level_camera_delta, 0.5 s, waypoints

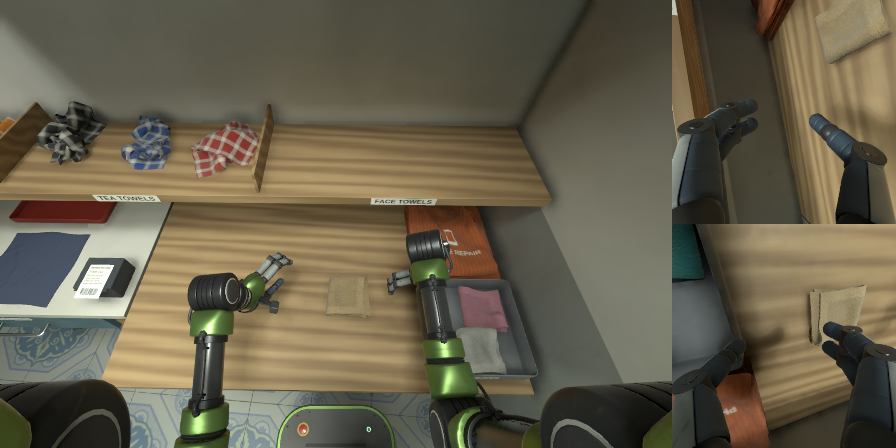R 205 826 357, -28 96 0, -96 -28 1, 85, tips 0 -52 145, 12 50 146, -12 51 146. L -144 737 369, 50 49 71, -28 87 -41, 56, tips 0 37 145, 12 -36 146, -12 -36 146. Base. Head 0 54. Camera 968, 0 81 58, 100 0 0

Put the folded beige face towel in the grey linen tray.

R369584530500500482501t500500500i500500500m500501500 L500500500500500500499t500501500i500500500m500500500 B500500500 E500500
